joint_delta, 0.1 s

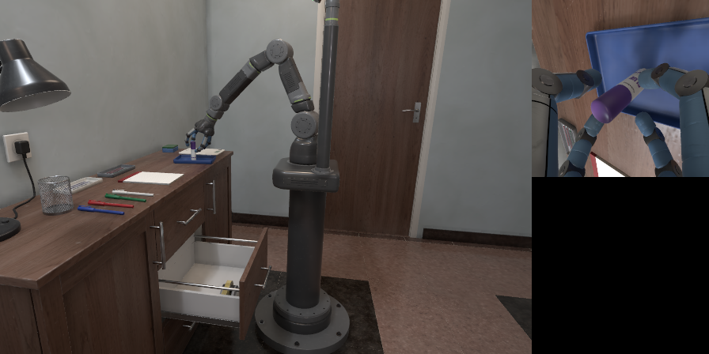R joints 12 17 3 116 11 14 -155, 574 -74 879, 55 -3 -84, -59 70 -41, 55, tips 0 -36 147, 35 0 147, 0 35 146, -35 0 146. Camera -62 1479 1164, 17 -95 -26, -98 -18 2

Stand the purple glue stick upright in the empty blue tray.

R499488498502498510503501t500500500i500500500m500500500r500500500
